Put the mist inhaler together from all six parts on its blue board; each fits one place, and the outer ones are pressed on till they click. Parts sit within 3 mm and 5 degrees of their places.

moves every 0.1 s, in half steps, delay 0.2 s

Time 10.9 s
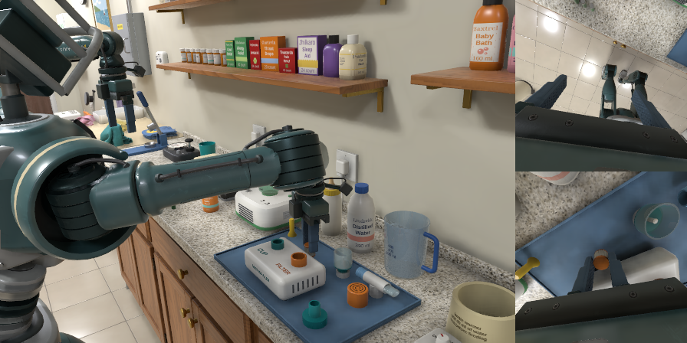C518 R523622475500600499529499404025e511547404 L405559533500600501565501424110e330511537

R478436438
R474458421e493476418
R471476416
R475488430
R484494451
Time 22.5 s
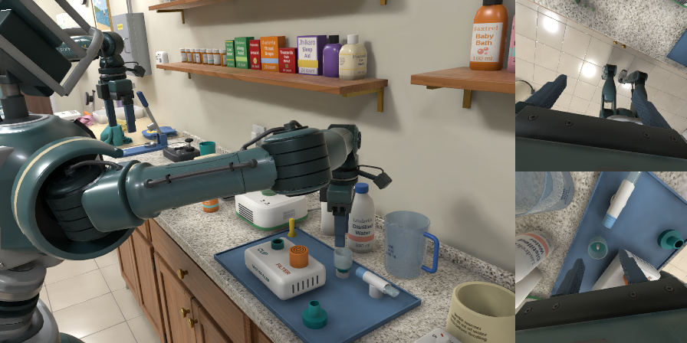C518 R539610458500600499470499404059e511543389 L405559533500600501565501424110e330511537

hold
hold
R500518500e499498503
R499536503
R499546506
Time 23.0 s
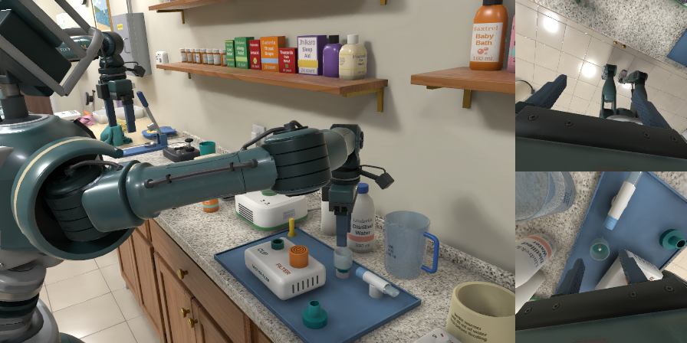C518 R540610458500600500469500405059e511543390 L405559533500600501565501424110e330511537

R499552503
R500548500
R500538500
R500522500
hold
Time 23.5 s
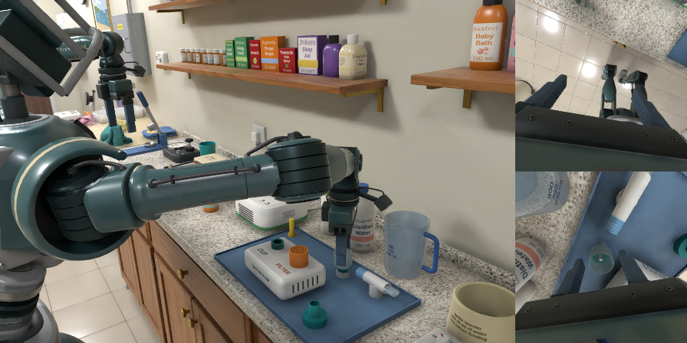C518 R539623459499600500469499405059e511547392 L405559533500600501565501424110e330511537

hold
R500500500500500500472
hold
hold
hold
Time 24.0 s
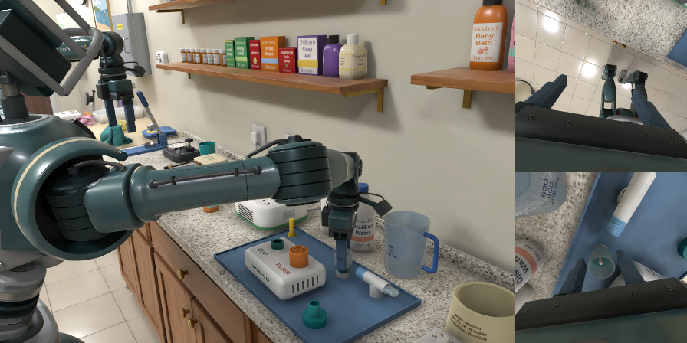C518 R540625459500600500469500405048e512548392 L405559533500600501565501424110e330511537

hold
hold
R500496500
R500478500
R496456501500500500490
R477434508
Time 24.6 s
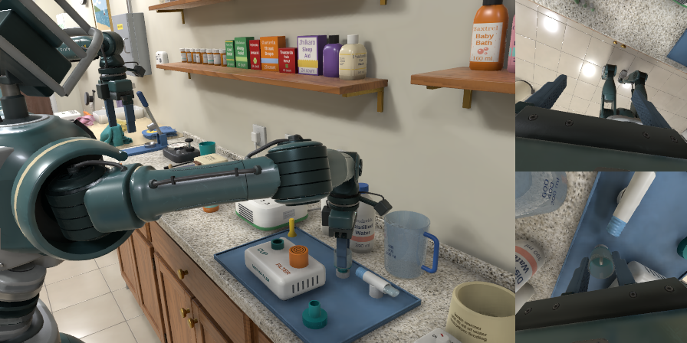C518 R540624459500600500469499405037e512548392 L405559533500600501565501424110e330511537

R452424515
R426434523
R410454527e493466504
R402468529
R402474529
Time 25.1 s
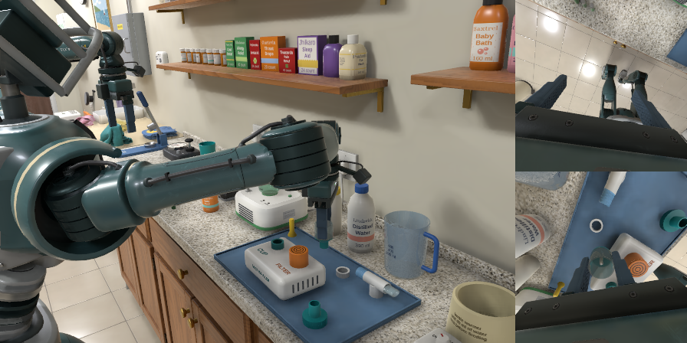C518 R527607463500600500469500405037e511541390 L405559533500600501565501424110e330511537

R422480523
R446486517
R472492509
R492498503
hold
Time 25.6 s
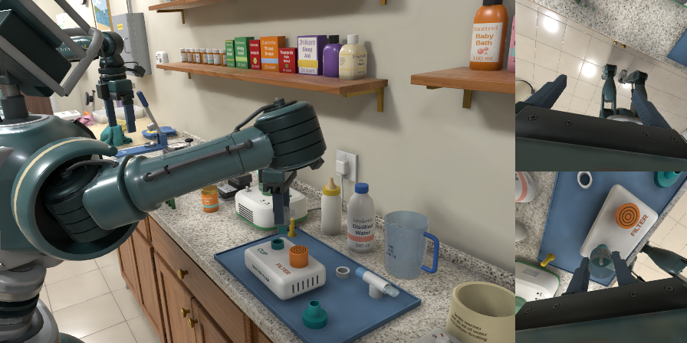C518 R506601469500600500469500405037e509535394 L405559533500600501565501424110e330511537

hold
hold
R495512503
R489526505
R491528504
R494526502
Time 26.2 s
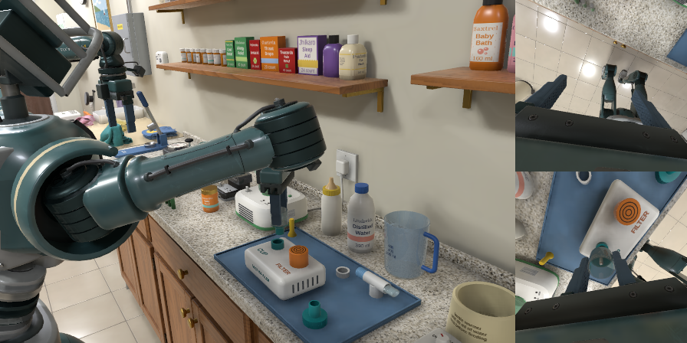C518 R505603469499600500469500405038e509536395 L405559533500600501565501424110e330511537

R497524499
R500524500
R500524500
R500522500
R500522500e500502507
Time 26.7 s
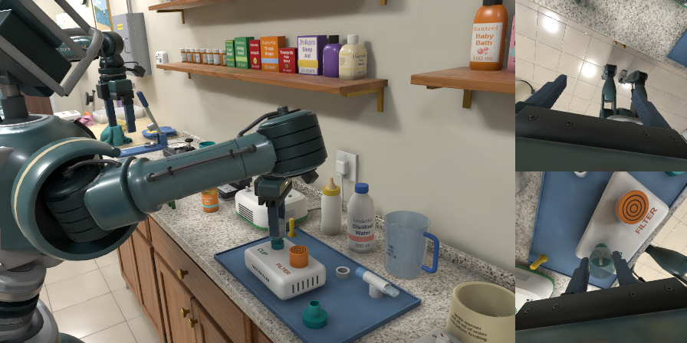C518 R504610470499600500469500405039e510539396 L405559533500600501565501424110e330511537

R500530500
R500532500
R502532499498500501500
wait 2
R500514500
R500500500
